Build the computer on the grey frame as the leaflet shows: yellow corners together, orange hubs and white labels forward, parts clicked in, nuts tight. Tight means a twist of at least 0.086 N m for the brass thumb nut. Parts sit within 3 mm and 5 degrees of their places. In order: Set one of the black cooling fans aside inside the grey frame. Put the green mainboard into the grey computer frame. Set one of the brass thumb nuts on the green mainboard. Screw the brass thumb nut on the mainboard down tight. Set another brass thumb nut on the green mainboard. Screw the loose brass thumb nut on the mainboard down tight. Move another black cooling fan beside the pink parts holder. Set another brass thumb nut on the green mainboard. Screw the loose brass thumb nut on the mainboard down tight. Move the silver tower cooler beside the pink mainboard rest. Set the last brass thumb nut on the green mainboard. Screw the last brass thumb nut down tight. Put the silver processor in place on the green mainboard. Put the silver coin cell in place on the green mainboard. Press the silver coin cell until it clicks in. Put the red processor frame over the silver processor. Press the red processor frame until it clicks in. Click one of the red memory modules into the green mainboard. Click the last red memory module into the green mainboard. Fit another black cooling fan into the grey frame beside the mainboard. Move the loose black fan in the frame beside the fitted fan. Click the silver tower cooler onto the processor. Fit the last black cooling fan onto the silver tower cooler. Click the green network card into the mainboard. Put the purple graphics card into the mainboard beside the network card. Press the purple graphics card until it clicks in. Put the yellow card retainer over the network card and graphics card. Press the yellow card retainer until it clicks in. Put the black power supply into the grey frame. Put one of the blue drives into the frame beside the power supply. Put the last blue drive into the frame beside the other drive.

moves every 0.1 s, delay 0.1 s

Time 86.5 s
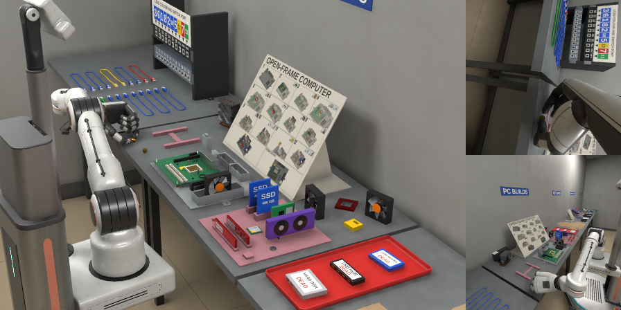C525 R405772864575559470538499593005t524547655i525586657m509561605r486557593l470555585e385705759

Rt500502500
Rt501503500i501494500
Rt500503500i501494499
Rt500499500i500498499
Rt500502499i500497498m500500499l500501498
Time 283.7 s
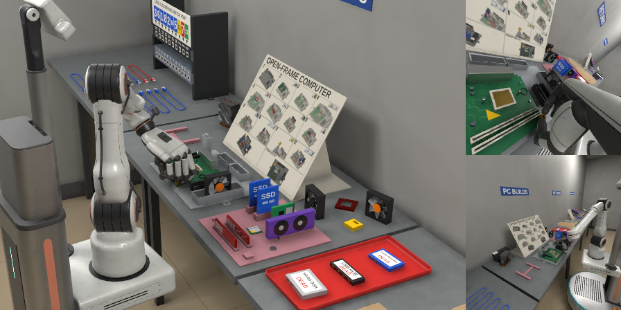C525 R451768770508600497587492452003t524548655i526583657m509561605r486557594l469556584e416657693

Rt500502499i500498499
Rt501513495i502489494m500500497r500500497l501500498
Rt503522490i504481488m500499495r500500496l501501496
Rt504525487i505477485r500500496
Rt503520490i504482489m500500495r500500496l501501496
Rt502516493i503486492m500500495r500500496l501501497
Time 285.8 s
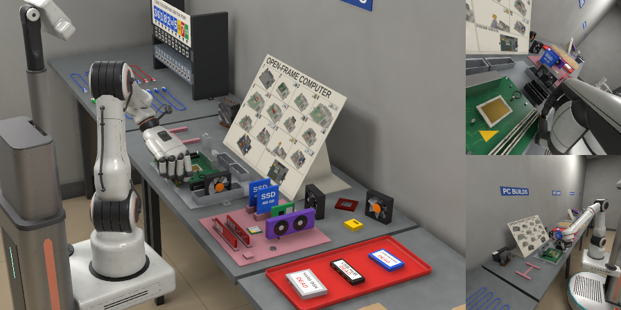C525 R451768770507600495570492429001t523549654i526580656m509564588r486562578l468560571e416659702

R500499499500509500500t504514494i502488494
R500499500500509500500t504516492i502485492
R501499500500509500500t505519490i503483490
R501499500500509500500t505521489i504481489
R500499500500508500500t506524487i504479488
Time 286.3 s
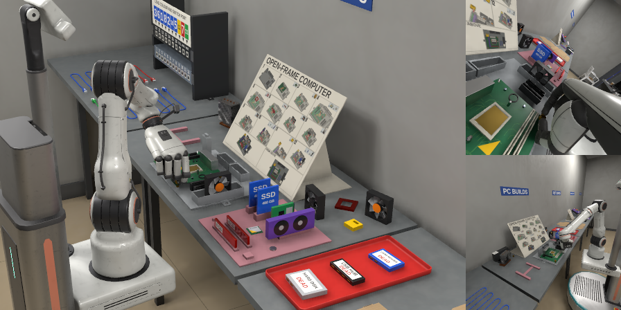C525 R451768770506600494557492418001t523550654i526580656m509564589r486561579l469560572e417660707

hold
Ri504479487
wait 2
R500499499
Rt506518490i503484491
Rt502506497i501494497
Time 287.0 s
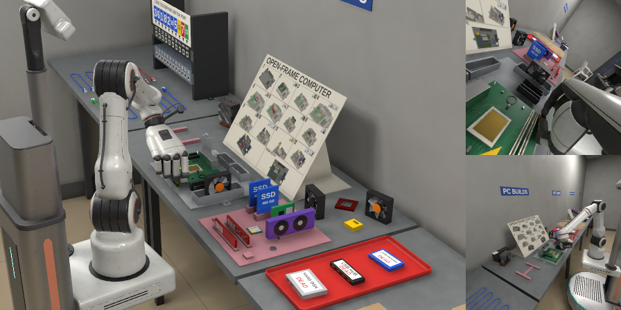C525 R451768770505600493551492414000t522551654i526580656m509564589r486561579l469560572e418660708

Rt500499500i499500500
R500499499i499501500
Rt500498500i500502500
Rt500498500i500502500
Rt500496500i499503500
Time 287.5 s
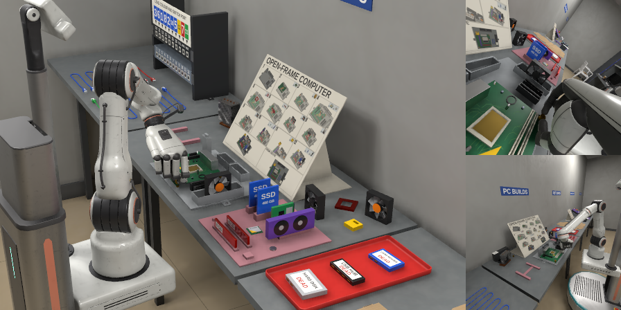C525 R451768770505600493551492414004t522548654i526583656m509564589r486561579l469560572e418660708

Rt500498500
Rt501499500i500503500m500499503r500499502l500499502
Ri500502500m500498509r500498506l500499504
Rt502501500m500497511r500495507l500498506
Rm500499510r500498508l502497508
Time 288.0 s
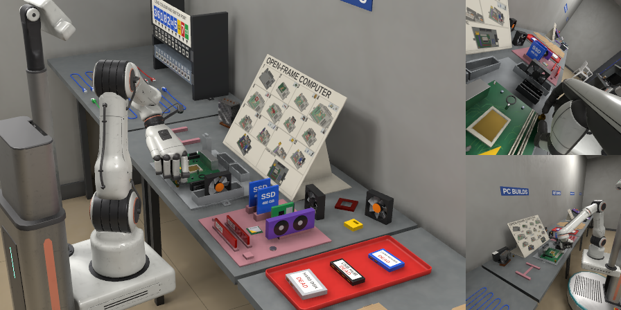C525 R451768770505600493551492414007t523546654i526586656m509562595r486560583l468559575e418660708

Ri499500500m499500507l501498505
Rm499501505r500500506
Rr500500503l500500502
R500497499m500500502r500500503l501499503
R500487499l501500502
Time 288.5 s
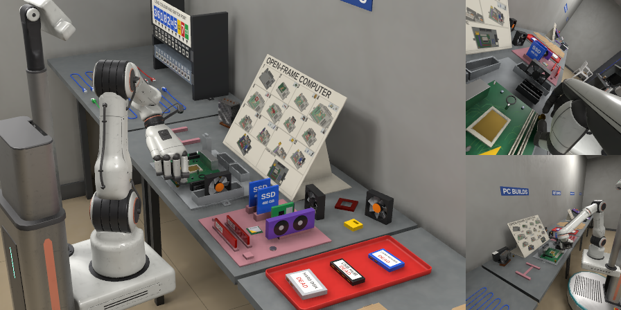C525 R451768770505600493551492414006t524547654i525587657m509562604r486557592l469556582e418660708

R503476499l501500502
R514468495501500499500
R527464490501499499500
R541471485501499499500
R550481482502498498500
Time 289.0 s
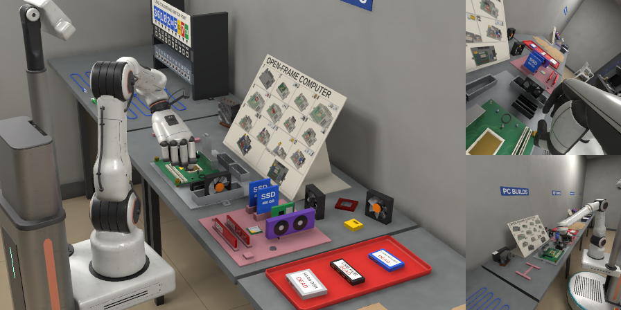C525 R459753767506600495552493415006t524547654i525587657m509561605r486558594l470556585e418658701

R554487482502498497500
R555486481502498497500
R555486481502498497500
R554486481502498496500t500497500i499503500
R555486481501498496500t500491501i499508500
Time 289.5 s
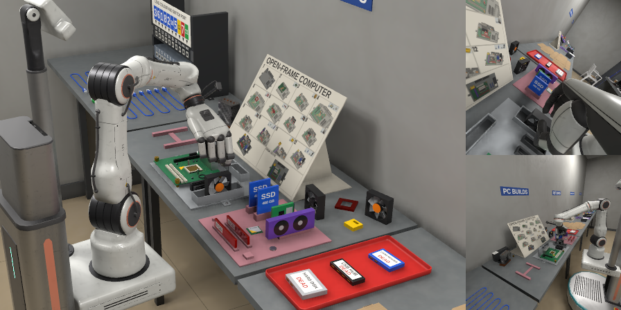C525 R489745758509600500555495417006t524547654i525587657m509561605r486558594l470556585e419657693

R555486481501498496500t499486501i498513500
R556486481502498496500t497484509i497515509
R555487481502498497500t496486516i497516519
R555489481502498497500t499485518i499515518
R555492481502498496500t502483512i501511509
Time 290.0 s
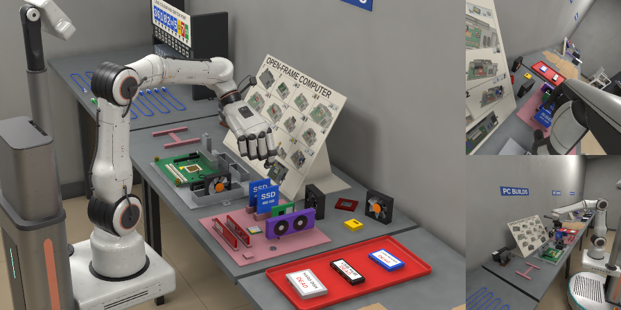C525 R519738749512599504558496419039t521525668i521611672m509562605r486558594l470556585e421657693

R556495480502498496500t501487505i500512503
R555499481502498496500t501492501
R556500481502499496500t499496500
R555501481503499497500
R556502481503498497500
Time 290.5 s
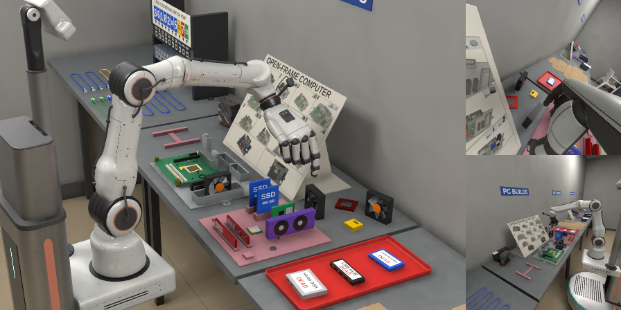C525 R550736739515599508560498420063t522509676i521625678m509562606r486558594l470556585e431659697

R556503480502498496500
R557503480502498496500
R556502481503498496500
R556502481503498496500
R555502481502498496500
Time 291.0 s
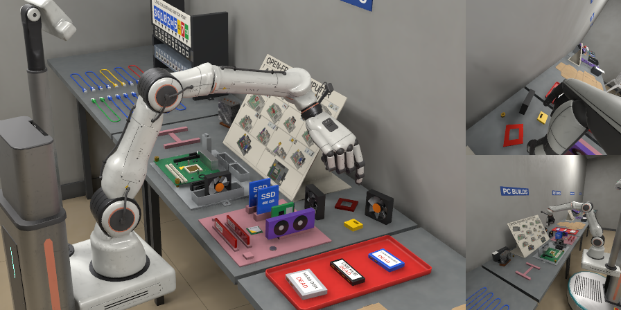C525 R581738729517598514564499423064t522508676i521625678m509562606r486558594l470556585e448665701

R548502483502499497500
R541502486502499497500
R529501490
R518500493501499497500
R508499496
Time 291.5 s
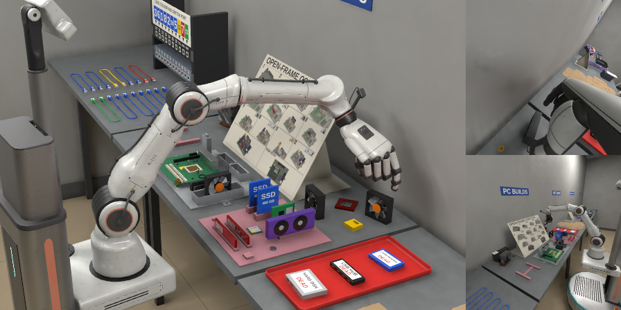C525 R603739723519597517566500425064t522508676i521625678m509562606r486558594l470556585e465674702

R502499499
hold
hold
hold
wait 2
R498499501
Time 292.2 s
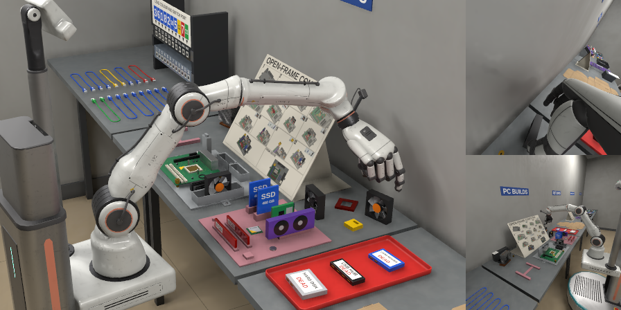C525 R604739722521596517566499425064t522508676i521625678m509562606r486558594l470556585e466675702

hold
hold
hold
R500509499
R500519499500499501500
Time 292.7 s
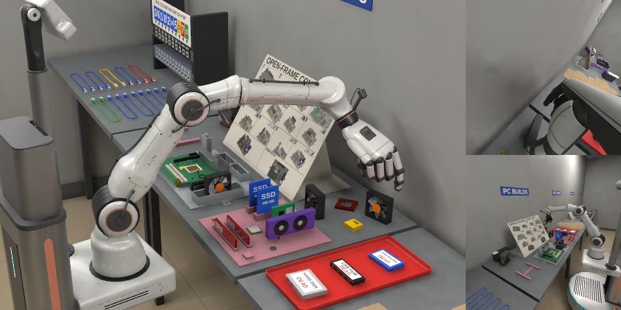C525 R604739722521596517566499425064t522508676i521625678m509562606r486558594l470556585e466674702

R500527499
R500527500
R499523500
R499515500
R499506499
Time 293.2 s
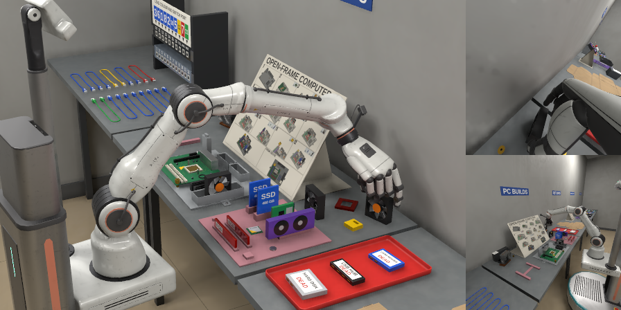C525 R604753722520596517567500426064t522508676i521625678m509562606r486558594l470556585e468676702

hold
hold
R499499500t500505500i501498500
Rt500507500i501496500
Rt500507500i500495500
Rt500506500i500495500
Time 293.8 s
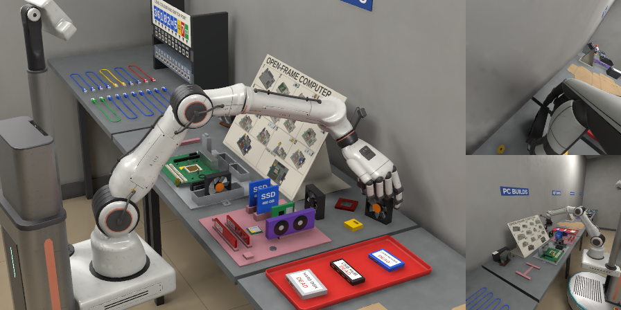C525 R604754722520596517567500425059t522512676i522623678m509562606r486558594l470556585e468676702

Rt500505500i500495500
Rt500504500i500495500
Rt500504498i500495500
Rt500504500m500500499
Rt500513500i501487499m500500496r500500497l500500497
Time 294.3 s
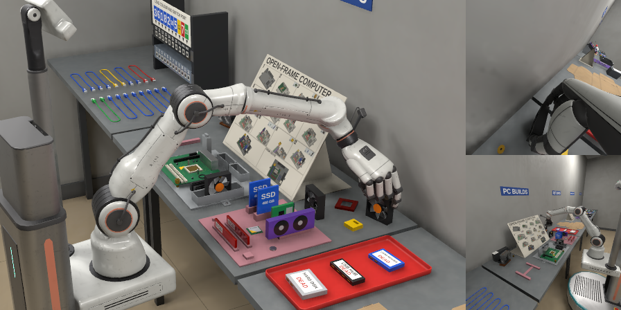C525 R604754722520596517567500425049t522518676i521617678m509562606r486558594l470556585e468676702

Rt501523498i502477497m500499495r500500496l501500496
Rt501525497i502476497m500500495r500500496
Rt502527496i502473496m500500495r500500496l501501496
Rm500500496r500500496
Rm500500496r500501496l501501497
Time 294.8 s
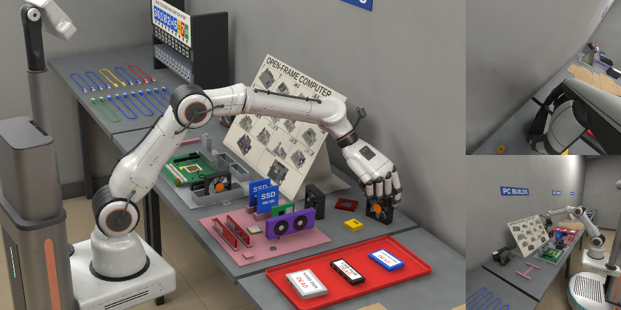C525 R604754722520596517567500425047t521520676i522615678m509562599r486557589l470556580e468676702

Rm500500496r500501496l500501497
R499497500m501500496r500501496l500501497
R499488500m501500496r499501496l500501497
R496480498
R481479491500504500500m500502498r499501497l500501498
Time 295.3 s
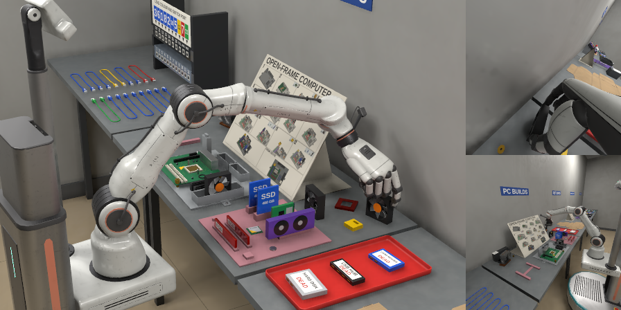C525 R604752722520596517567500425047t522520676i521615678m509561592r486558582l470558575e468676702

R464485483500507500500
R454487478500509500500t501527496m500502498r500502498
R452490476500510500500
R455498474500509501500
R458505472499509502500
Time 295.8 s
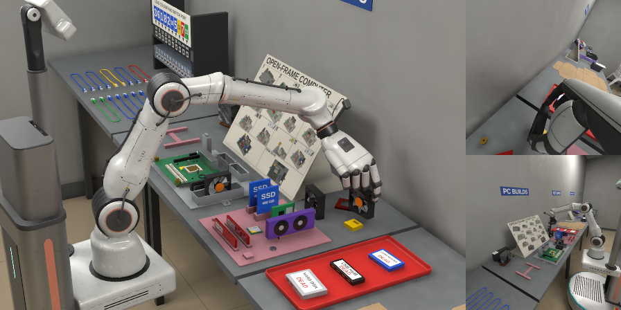C525 R586744713523596516557500418048t521520676i521615678m510564589r486560580l469559573e452665697

R466511473499509502500
R474514476500507501500
R486513485500504501500
R493511492
R497506498499501501500
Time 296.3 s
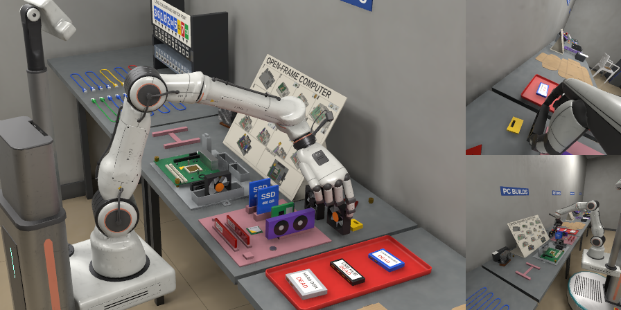C525 R571750701525596513545501411048t521520676i521615678m510564589r486560579l469559573e440661693

R498502499499501501500
R499499500
hold
hold
hold
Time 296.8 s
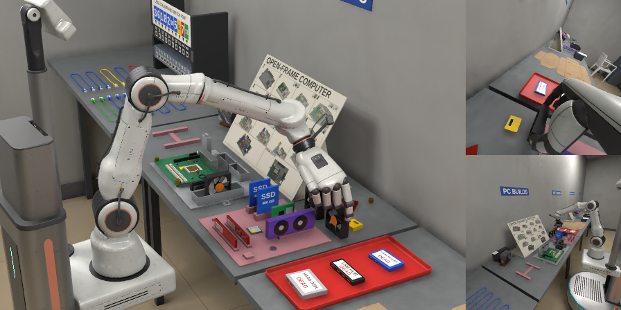C525 R570752700523597512544500410048t521520676i521615678m510564589r486560579l469559573e441661693

R499500500
R499502500
R499503500
R499503500
R499503500
R499503500501499500500
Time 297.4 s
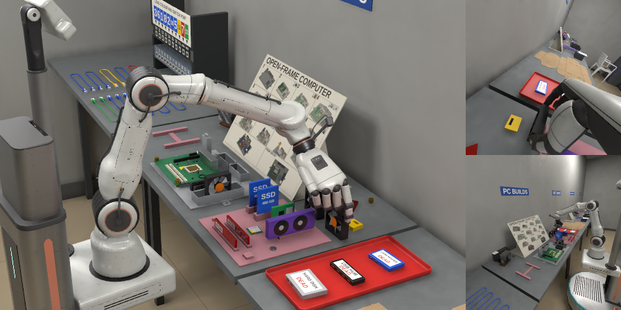C525 R570753700523596512544500410048t521520676i521615678m510564589r486560579l469559573e441661693

R499504500
R499503500
R499499500
hold
hold
hold
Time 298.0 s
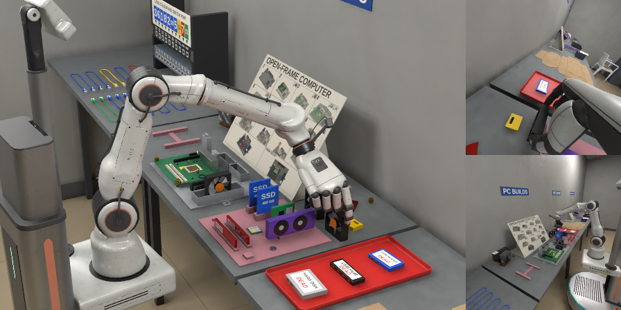C525 R570754700523596513545501411048t521520676i521615678m510564589r486560579l469559573e441661693

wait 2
Rt502520498i502480498
Rt500507500i500493500
Rt500499500i500501500
Rt500499500i500501500
Rt500499500i500502500
Rt500498500i500502500
Rt500495500i500504500m500499503r500499502l500499502
Rm500499508r500496504l500500504
Ri500501500m499499508r500498508l501497507
Rm499500509r500499506l500499504
Rm499499508r500500504l501497505
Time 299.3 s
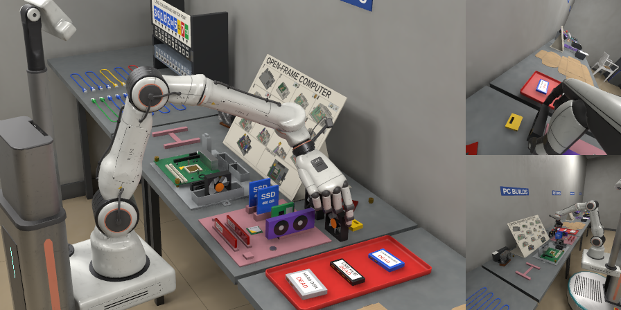C525 R570754700523596513545501411057t521513677i521621678m509563596r486557584l469558577e441661693

Rm500499507r500500503l501498504
Rr500500503l501498504
Rr500500503l501500503
Rr500500503
R499497499r500500503
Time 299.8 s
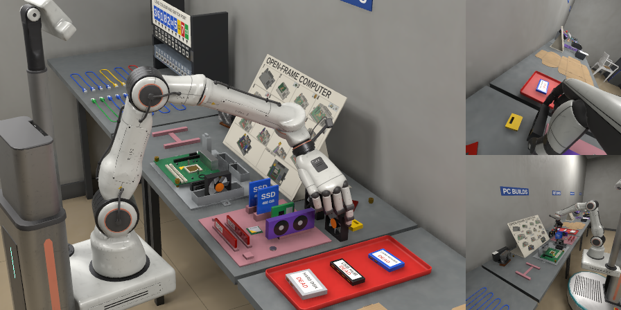C525 R570754700523596513545501411057t521513677i521620678m509562605r486557591l470555584e441661693

R499488500
R499479500
R498473503499496500500
R498474507497491500500t500503500i500497500
R497480511496487501500t500508500i500491498
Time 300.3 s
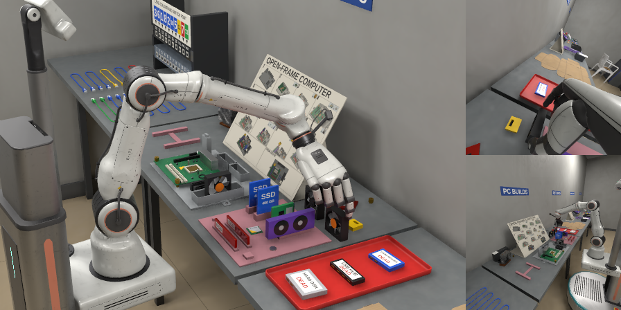C525 R570747701523596513547500412057t521513677i521620678m509562605r486557594l470555585e439660692

R496488513496484501500t500511494i500488490
R496494513496483501500t500511487i501488484
R496497514496483501500t501508485i503489482
R496498514496483501500t500503492i502490489
R496498514496483501500t502505490i502490495
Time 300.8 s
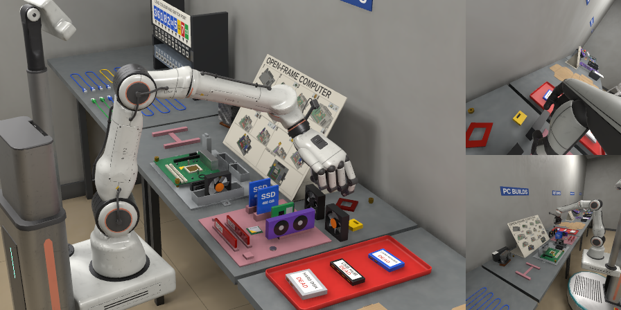C525 R568741708518598510571495430033t522528664i523602661m509562605r486557594l470555585e433659691

R496498514496482501500t502510492i501494499
R496499514496482501500t502512494i501495500
R496499514497483501500
R496499515497483501500t499495502i500499500
R496498514496483501500t500500499i501493498m500500498r500500498l500501498
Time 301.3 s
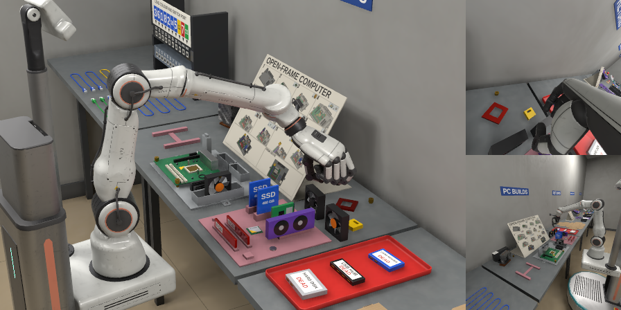C525 R566740716512599506590491458015t524540654i525592657m509562605r486557594l470555585e429658690

R496498514496483501500t501503500i500499500m500500501r499500500l500501500
R496499514496482501500t501506498i500497499m500501500r500500499l500500499
R496499514497482501500t500503500i499503501m500500501r500500501l500499501
R496499514497483501500
R496498514496483501500m500500501
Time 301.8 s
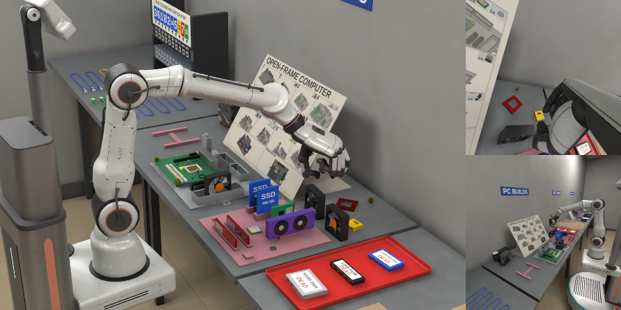C525 R563740724509600501599491491012t524542654i525589656m509562605r486557593l470556584e428658690

R495499514496483502500
R496499514497483502500
R496499514497483501500
R496499514497483501500
R495499515497483502500
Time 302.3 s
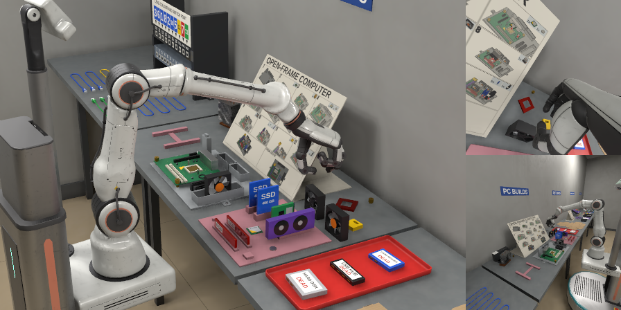C525 R561740731508600494597494524013t524542654i524591657m509562605r486557593l469555584e429658690

R495499514496483502500
R496499512497485501500
R497499509498489501500
R498500504499494501500
hold
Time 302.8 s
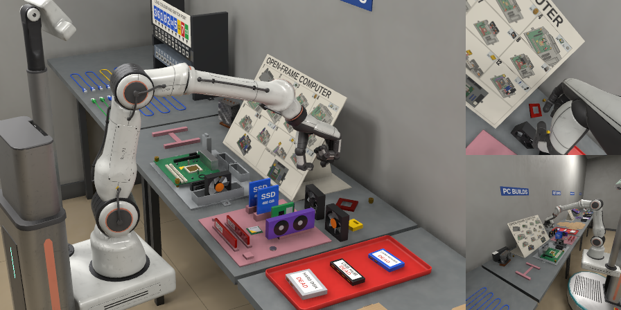C525 R559740738508599488586499551013t524542654i524591657m509562605r486557593l469555584e432659691

hold
hold
hold
hold
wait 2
B499497500
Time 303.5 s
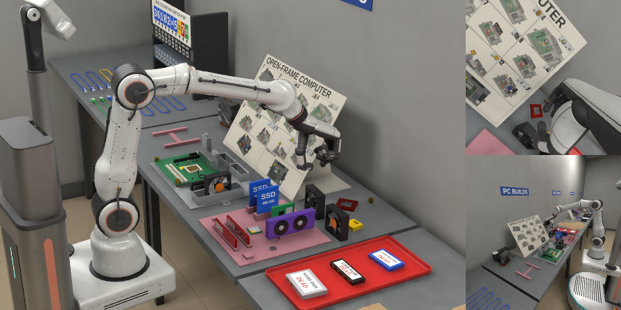C525 R559740738508599489585499552013t524542654i524591657m509562605r486557593l469555584e432659691

B496488500
B492474500
R500499497 B488461500
B485452500
B482446500
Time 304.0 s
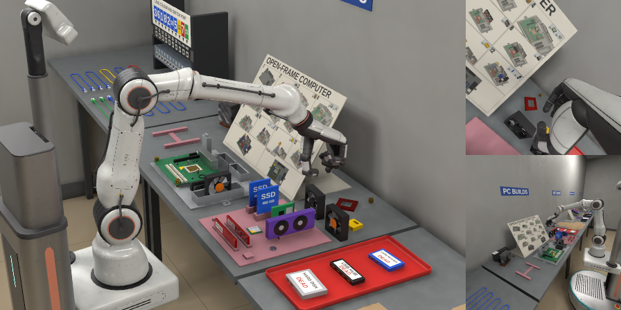C525 R563740726508599488585500552013t524542654i524591657m509562605r486557593l469555584e435659681

B481443500
B482445500
B484449500
B486456499
B490466499
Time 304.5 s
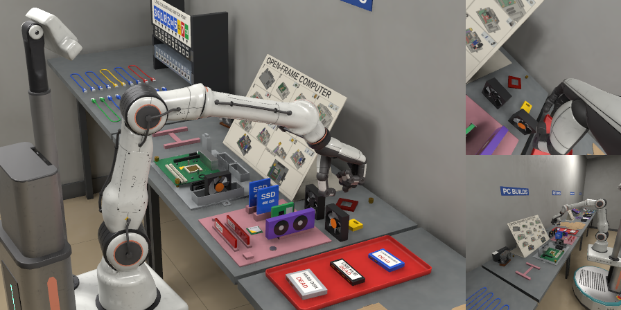C525 R572740695507599489585499552013t524542654i524591657m509562605r486557593l469555584e444659651

B494479500
R499499501500500500500
hold
hold
hold
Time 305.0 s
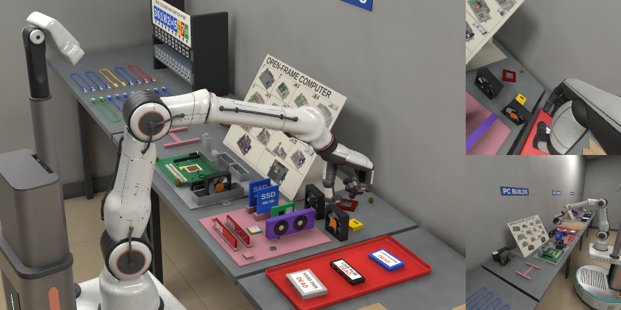C525 R574740688507599489585499552013t524542654i524591657m509562605r486557593l469555584e447659641

hold
hold
R500500501500499500500
R503502508500493498500
R506506517499486496500
R509510525499479494500
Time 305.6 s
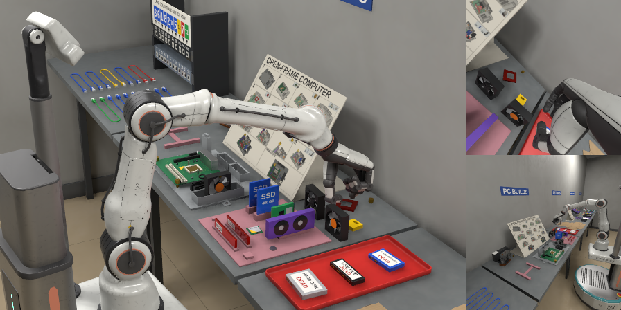C525 R575740690509599489583499556013t524542654i524591657m509562605r486557593l469555584e448659642

R511512529499474493500
R512513532499471492500
R513513532500472492500
R513514533500471492500
R514515535500468492500
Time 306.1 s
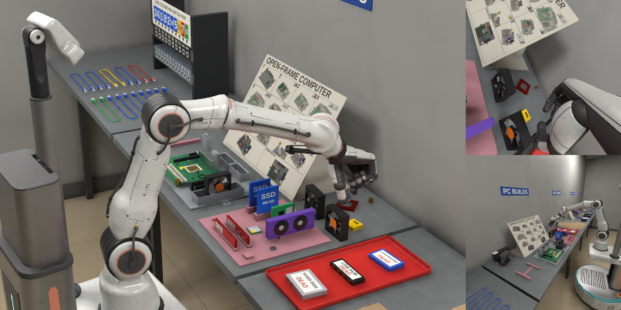C525 R582747706526596493548493588013t524542654i524591657m509562605r486557593l469555585e459662646

R515515536500467492500
R516515537500467492500
R516515538500467491500
R517516537500467491500
R516514534500469492500
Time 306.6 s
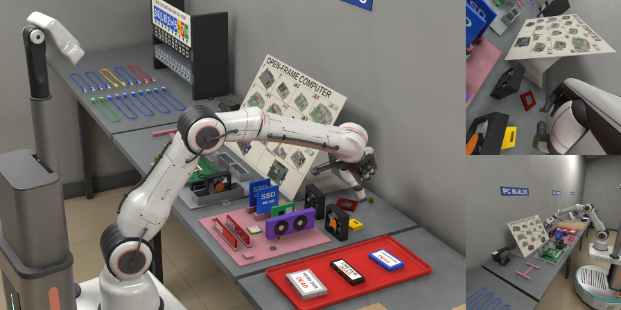C525 R591755727539591510487494599013t524542654i524591657m509562605r486557593l469555585e480674654

R515513531500472493500
R511511525500477494500
R507508517500484496500
R504504510501491498500
hold
